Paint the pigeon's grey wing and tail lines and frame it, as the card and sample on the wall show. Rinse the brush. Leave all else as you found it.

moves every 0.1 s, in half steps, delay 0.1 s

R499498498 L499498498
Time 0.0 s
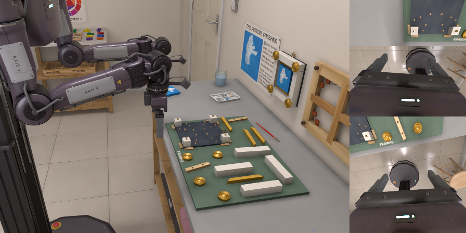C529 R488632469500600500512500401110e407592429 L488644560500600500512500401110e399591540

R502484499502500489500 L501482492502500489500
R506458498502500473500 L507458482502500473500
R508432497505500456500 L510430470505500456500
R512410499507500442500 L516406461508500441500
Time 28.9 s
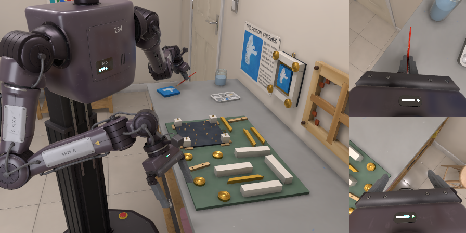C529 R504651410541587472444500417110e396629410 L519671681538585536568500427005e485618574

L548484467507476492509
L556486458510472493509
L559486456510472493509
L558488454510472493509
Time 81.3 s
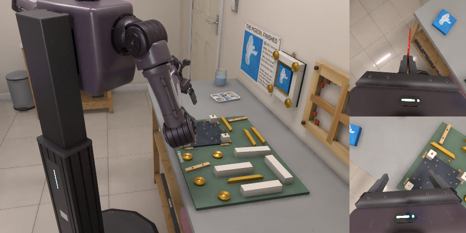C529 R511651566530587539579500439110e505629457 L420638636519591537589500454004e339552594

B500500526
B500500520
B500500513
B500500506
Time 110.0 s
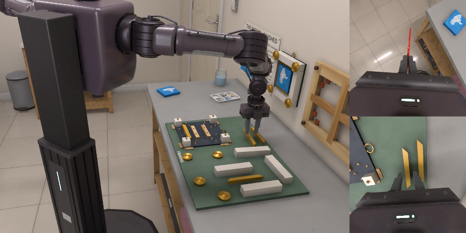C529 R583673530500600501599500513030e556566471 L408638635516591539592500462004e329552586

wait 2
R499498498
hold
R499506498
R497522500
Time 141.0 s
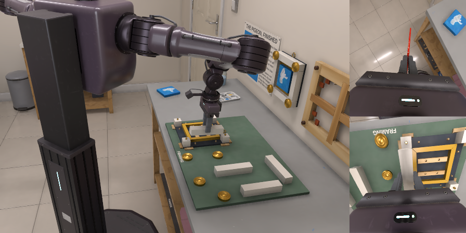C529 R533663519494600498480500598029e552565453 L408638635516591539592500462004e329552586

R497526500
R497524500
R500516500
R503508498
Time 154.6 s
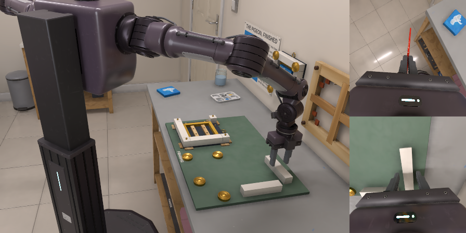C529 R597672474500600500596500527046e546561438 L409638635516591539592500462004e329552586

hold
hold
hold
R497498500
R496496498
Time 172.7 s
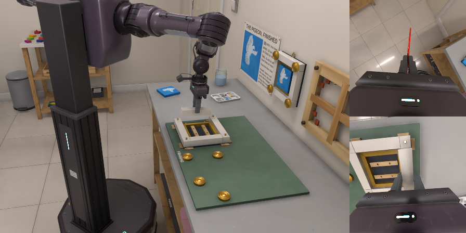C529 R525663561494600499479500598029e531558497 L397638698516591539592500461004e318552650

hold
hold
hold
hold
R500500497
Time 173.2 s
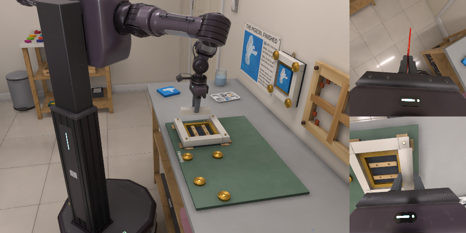C529 R525663561494600499479500598029e531558497 L397638698516591539592500461004e318552650

R500500497
hold
hold
R499512498
R499526498
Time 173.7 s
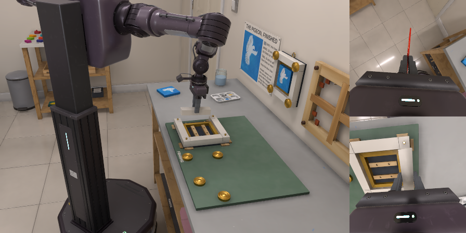C529 R525664561494600499479500598029e531559497 L397638698516591539592500461004e318552650

R500524497
R500516497
R502508499
R503504500
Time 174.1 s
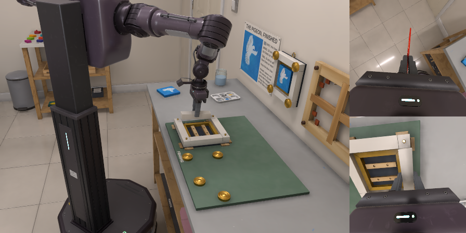C529 R525669561494600499479500598029e532560499 L397638698516591539592500461004e318552650

R503508500501500494500
R502514499501500492500
R500518497501500492500
R499518496502500493500
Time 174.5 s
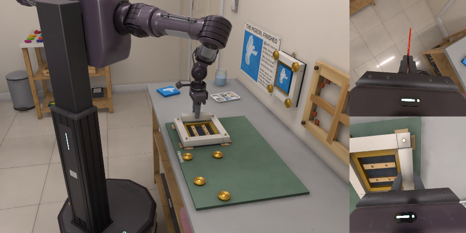C529 R525671561498600499479500598029e533561499 L397638698516591539592500461004e318552650

R498512494
R499508496
R498512497
R498514497
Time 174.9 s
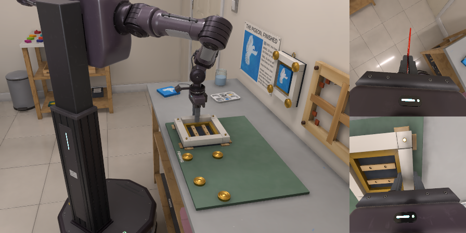C529 R525675560500600500479500598029e533562500 L397638698516591539592500461004e318552650

R498510497
hold
R499500498
hold
R499500498500500500511
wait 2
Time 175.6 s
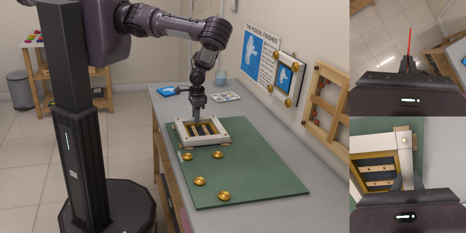C529 R525676560500600500480500598029e533562500 L397638698516591539592500461004e318552650

hold
hold
hold
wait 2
R496474508500496500540
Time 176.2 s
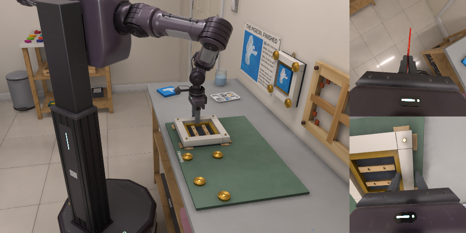C529 R525676560500600500479500598040e533562500 L397638698516591539592500461004e318552650

R491452522500486500540
R479464558500466500540
R466490598500446500540
R460504617500438500527e539566616
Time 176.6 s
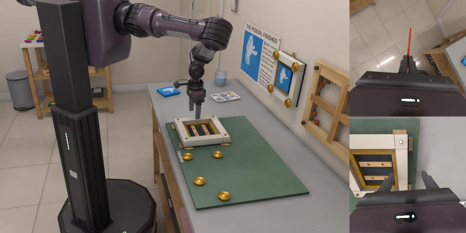C529 R522669570500600500461500592090e537568508 L397638698516591539592500461004e318552650

R460506620499436498500e530560627
R460506617499434498500
R457506612500436500500
R456504615503436500500e498514634
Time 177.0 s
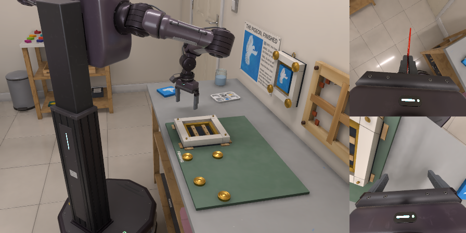C529 R514671593500600499426501567110e541578529 L397638698516591539592500461004e318551650

R459506616501436502500e490492640
R460506617500436500500e479482638
R459506616500438500500e465482631
R459504616502436499500
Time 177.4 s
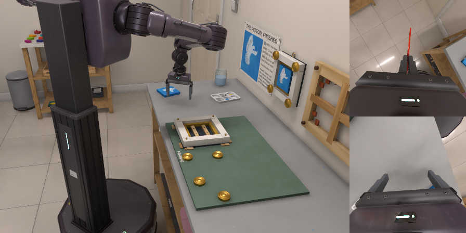C529 R504673623500600499401500517110e536577567 L397638698516591539592500461004e318552650

R459504613503436500500
R461506612501438502500
R463506605500440500500
R469502586502452499500
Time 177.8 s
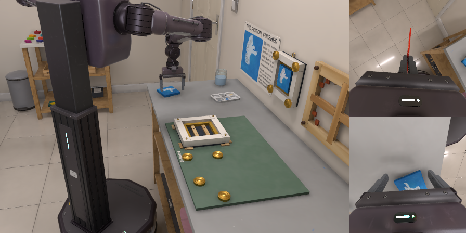C529 R496674645500600499403500475110e526577585 L397638698516591539592500461004e318552650

R479502558503466500500
R492500526503482500500
R501498504
hold
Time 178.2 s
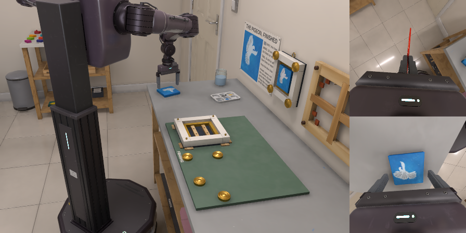C529 R491675660500600500414500449110e515576596 L397638698516591539592500461004e318552650

R500498497
hold
hold
R499498496
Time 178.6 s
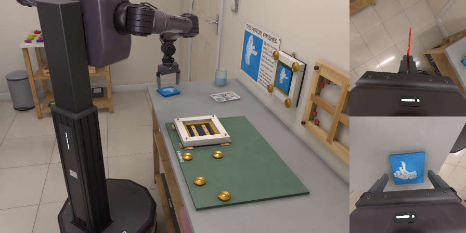C529 R492675660500600500414500449110e515576596 L397638698516591539592500461004e318552650

hold
hold
hold
R499518496
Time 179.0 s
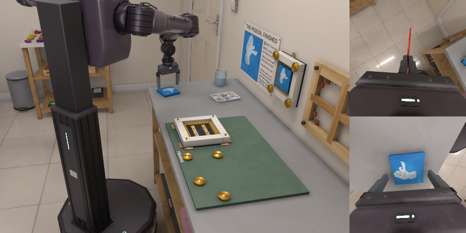C529 R491675660500600500414500449110e515576596 L397638698516591539592500461004e318552650

R499534496
R501536494
R500530497
R500518497
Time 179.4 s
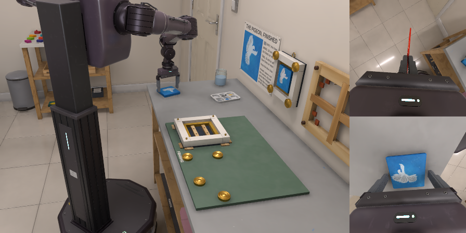C529 R491680659500600500414500449110e513579596 L397638698516591539592500461004e318552650

hold
R500498497
R500498497500500500487
hold
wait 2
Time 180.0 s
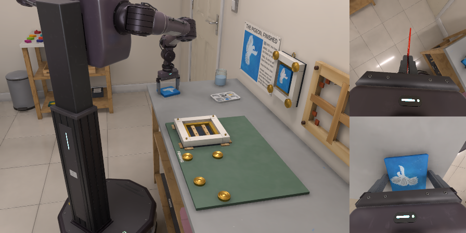C529 R491683659500600500414500449109e512580597 L397638698516591539592500461004e318552650

hold
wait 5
R502496496
hold
hold
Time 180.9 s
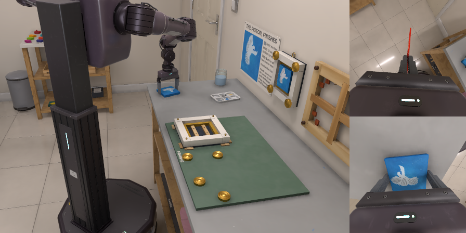C529 R492683659500600500414500449101e512580597 L397638698516591539592500461004e318552650

hold
R503474490
R506452475
R520458437500504500500
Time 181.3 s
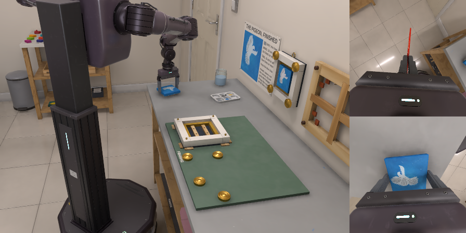C529 R492678657501600500414500449101e516577594 L397638698516591539592500461004e318552650

R533474403498508501500
R538484387500508503500
R535486384500508500500
R534486385500510500500
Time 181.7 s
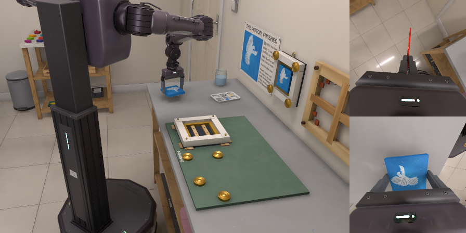C529 R499674637500600500411500454101e529575581 L397638698516591539592500461004e318552650

R534486385498510501500
R535486384498508501500
R537488385500508500500e529476396
R537488385500508500500e520476390
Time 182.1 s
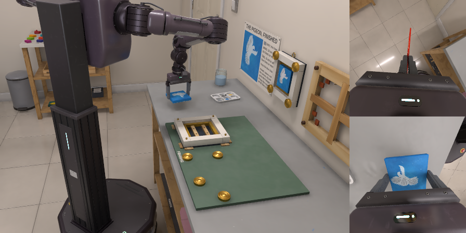C529 R507671612500600500408500461101e541572557 L397638698517591539592500461004e318552649

R535486386498508501500
R535486386498508501500
R537486385500510500500
R537490385500510500500
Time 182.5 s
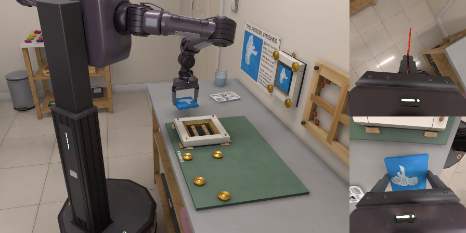C529 R515668587500600500406500467101e543567530 L397638698516591539592500461004e318552650

R535492384500508500500
R537496385499508498500
R535500386499510498500
R535506389498510501500
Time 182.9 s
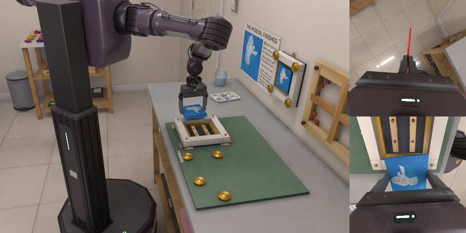C529 R524667559500600500403500474101e529560494 L397638698516591539592500461004e318552650

R532510396500508500500e430476420
R525512416500506500500e448484447
R516514445500504500500e470490473
R508510471
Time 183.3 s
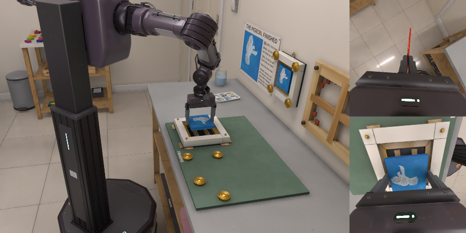C529 R529669542500600500402500479101e518556483 L397638698516591539592500461004e318551650

hold
hold
hold
hold
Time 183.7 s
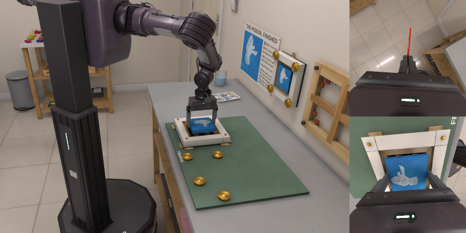C529 R530670540500600500402500479101e517556481 L397638698516591539592500461004e318551650

hold
hold
R498500501
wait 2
R497498500
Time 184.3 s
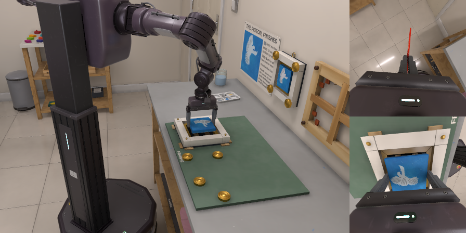C529 R530670540500600500402500479101e517556481 L397638698516591539592500461004e318551650

hold
R499504498
R500516497500502500500
R502522496
R499518496
R498514497
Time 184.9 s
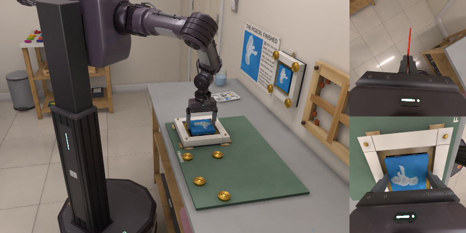C529 R530673540499600500402499480101e519556483 L397638698516591539592500461004e318551650

R499510498
R499506498
hold
hold
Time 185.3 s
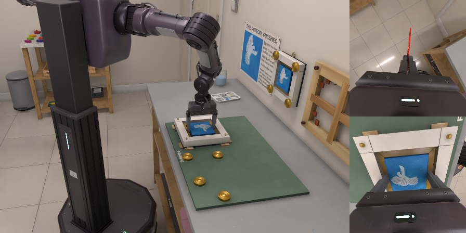C529 R530676540500600500402500480101e520557484 L397638698516591539592500461004e318551650

R499500498500500500510
hold
hold
hold
hold
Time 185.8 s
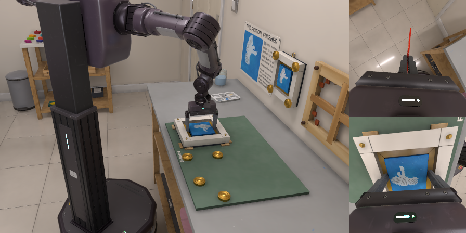C529 R530676539500600500402500480110e520557484 L397638698516591539592500461004e318551650

hold
R499474498
R499450498
R499446498e473494478
R497454500e474502479
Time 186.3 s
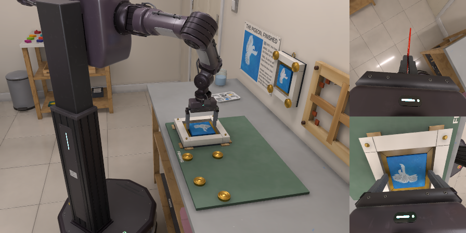C529 R530670539500600500402500480110e517555482 L397638698516591539592500461004e318551650

R498472501e488500491
hold
R499500498
hold
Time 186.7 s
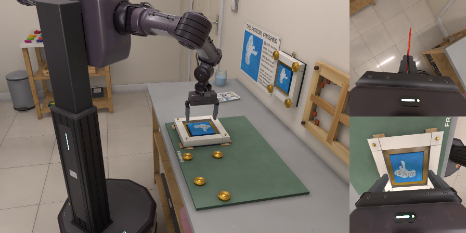C529 R530664540500600500402500480110e514555479 L397638698516591539592500461004e318551650

B500500499
B500500490
B499500473
B498499456
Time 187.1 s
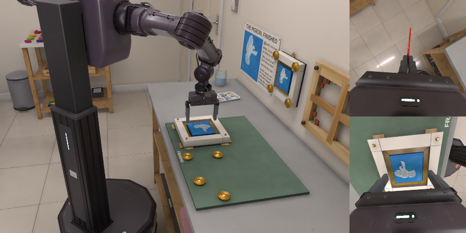C529 R530664538500600500402500481110e513555478 L399638698517591539592500460004e319551651

B498499445
B498499441
B498499445
B498499456
